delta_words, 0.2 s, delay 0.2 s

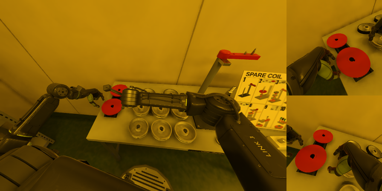R -108 440 365, -37 93 7, 23 1 97, 29, tips 15 16 124, 15 77 126, 6 43 75, -10 40 66, -21 39 60. L -275 469 401, 36 93 -8, -20 -1 -98, 29, tips 15 -16 124, 15 -77 125, 6 -44 75, -10 -40 66, -21 -39 60. Base. Head 17 45. Camera 517, 0 71 70, 100 0 0

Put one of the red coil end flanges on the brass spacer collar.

R left 13 down 28 away 6 ccw 2 open 1t500500500i501500499m500500500r500500500l500500500 L down 1 tipaway 0 close 1t500500500i500500500m500500500r500500500l500501500 B500500500
